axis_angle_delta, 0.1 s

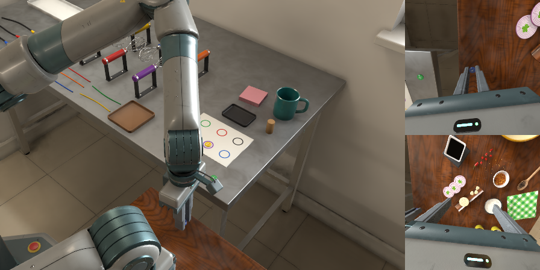R 658 65 961, 0 0 -100, 0 -100 0, 128. L 529 347 819, 0 0 -100, 12 -99 0, 19. Camera 869 -94 1644, -40 60 -69, 81 58 4

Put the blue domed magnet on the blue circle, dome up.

right position: 0.0 0.0 0.0; rotation: 0.69 -0.72 0.00 0.1
left position: 0.0 0.0 0.3; gripper: 0.0
